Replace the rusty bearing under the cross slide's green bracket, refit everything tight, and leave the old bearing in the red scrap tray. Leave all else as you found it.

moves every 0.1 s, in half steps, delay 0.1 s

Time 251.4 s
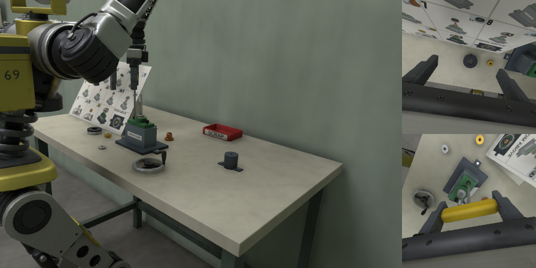C517 R445545525500600500507500600083e470458465 L407554563500600500575500434110e335503565

R500508500500600500500
R500506500
R500502500500502500500
R500490500500488500500
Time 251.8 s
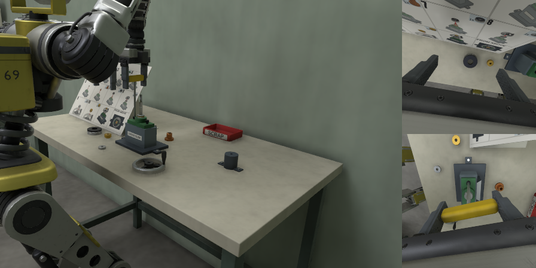C517 R445545525500600500546500589083e465455464 L407554563500600500575500434110e335503565

R500478500500484500500
R498480500500452500500
R498494500500416500500
R500500500500398500500
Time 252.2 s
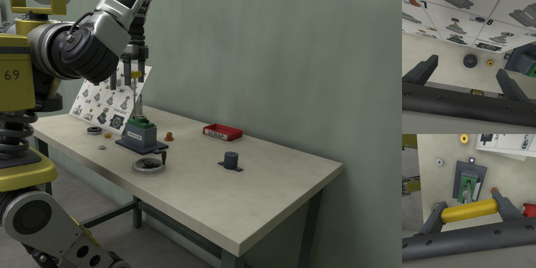C517 R445542525500600500511500599083e469457464 L407554563500600500575500434110e335503565

R500500500500394500500
R498500500500394500500
R498500500500396500500
R498500500500396500500
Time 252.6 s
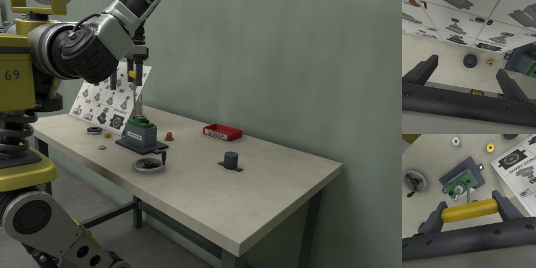C517 R445542525500600500436500577083e478463465 L407554563500600500575500434110e335503565

R500500498500394500500e526524505
R500500498500394500500
R498500498500394500500
R498500498500394500500
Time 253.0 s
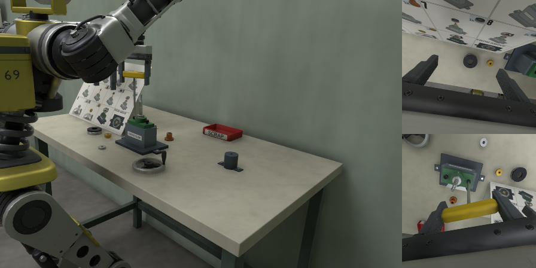C517 R445542524500600500400500507083e484469466 L407554563500600500575500434110e335503565

R500500498500394500500
R502500500500394500500
R502500500500394500500e518526504
R500500500500394500500
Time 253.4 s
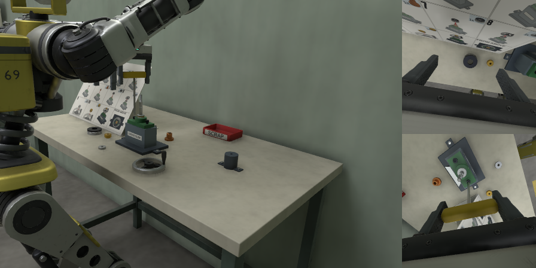C517 R445542524500600500426500433083e489476468 L407554563500600500575500434110e335503565

R500500498500394500500
R502500498500394500500e514524504
R502500500500394500500
R500500500500394500500
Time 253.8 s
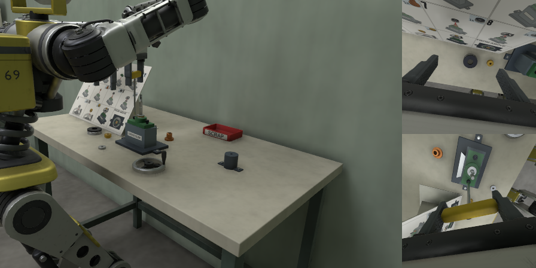C517 R445542524500600500497500400083e492481469 L407554563500600500575500434110e335503565

R502500500500394500500
R502500500498394500500e505520507
R502500500498394500500
R500500502500394500500
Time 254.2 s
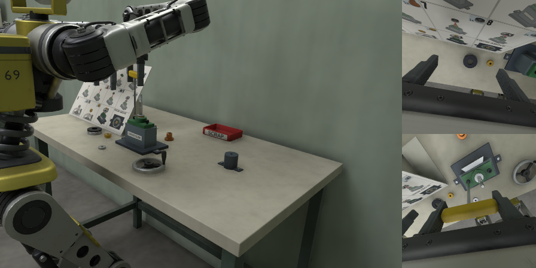C517 R446542524500600499570500429083e494487470 L407554563500600500575500434110e335503565

R502500502500394500500
R500500502500394500500e503516504
R500500502500402500500
R500500500500438500500
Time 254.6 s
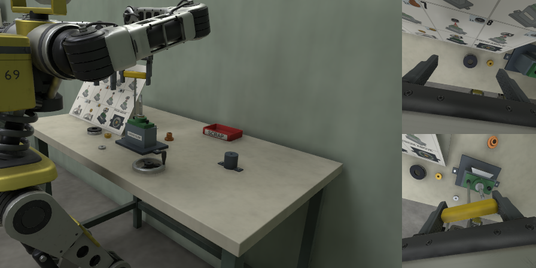C517 R446542524500600500600500499083e495491471 L407554563500600500575500434110e335503565

hold
hold
R500500500500500500500
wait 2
R498506500
R498514500
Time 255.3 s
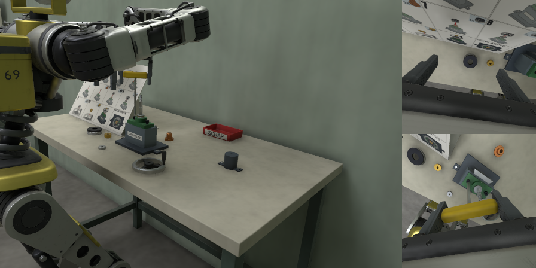C517 R446542524500600500600500508083e495492472 L407554563500600500575500434110e335503565

R500518500
R500518500
R500512500
hold
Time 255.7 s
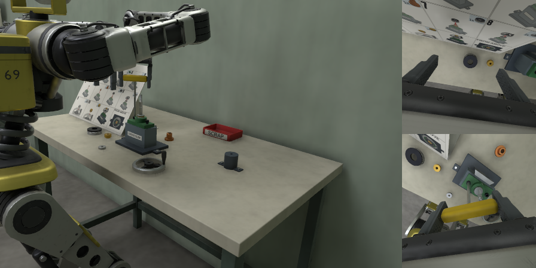C517 R446545524500600500600500508083e495493472 L407554563500600500575500434110e335503565

hold
R500508500500544500500
R500508498500590500500
R500508498500608500500e497480494
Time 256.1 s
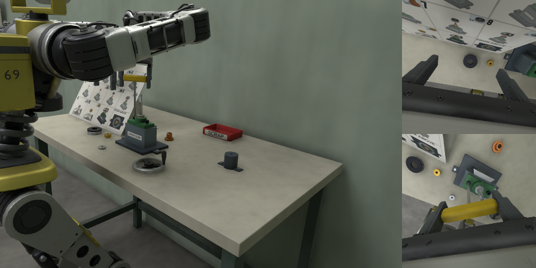C517 R446545524500600500597500476083e495492472 L407554563500600500575500434110e335503565

R500508498500610500500e495478495
R500508500500610500500e494482497
R500508500500610500500e494482497
R498508500500610500500e495480495
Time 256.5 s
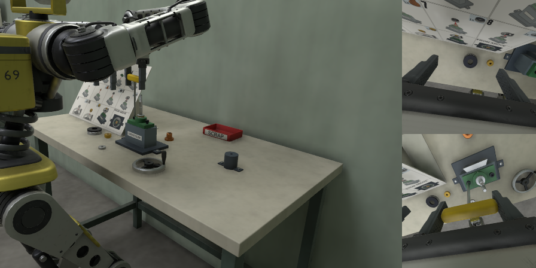C517 R445545524500600500549500413083e494487470 L407554563500600500575500434110e335503565

R498508500500610500500e493480495
R498508500500610500500e491476495
R498508500500610500500
R498508500500610500500
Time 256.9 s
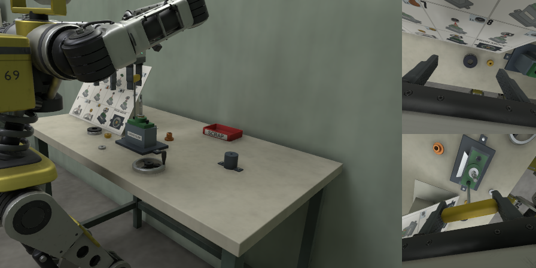C517 R445545524500600500469500405083e491482469 L407554563500600500575500434110e335503565

R498508502500610500500
R498508502500610500500
R498508502500610500500e484474496
R500508502500610500500e483470494
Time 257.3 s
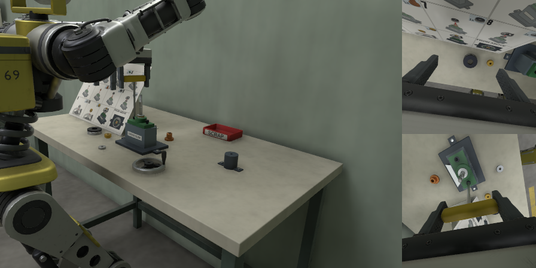C517 R445545524500600500409500458083e488476469 L407554563500600500575500434110e335503565

R500508502500610500500e480472495
R500508502500610500500e478472495
R500508502500610500500
R500508502500610500500
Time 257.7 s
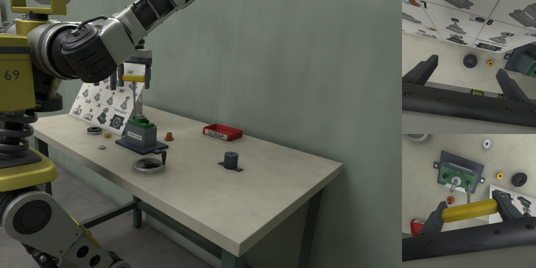C517 R445545524500600500408500538083e484470467 L407554563500600500575500434110e335503565

R500508502500610500500
R500508502500610500500
R500508500500610500500
R500508500500610500500e460468495
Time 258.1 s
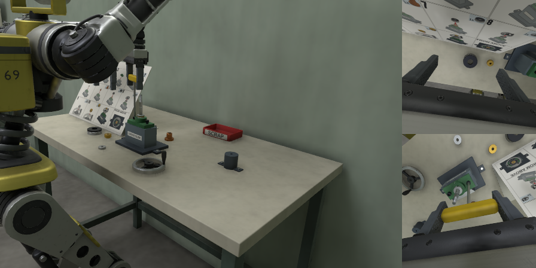C517 R445545525500600500465500594083e478464466 L407554563500600500575500434110e335503565

R500508500500610500500
R500508500500610500500
R500508500500600500500
R500506500
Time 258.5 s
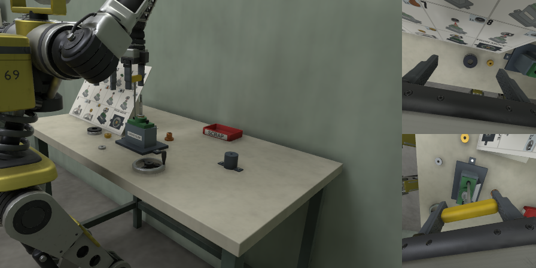C517 R445545525500600500543500590083e469458465 L407554563500600500575500434110e335503565

R500502500500502500500
R500490500500488500500
R500478500500486500500
R498480500500452500500
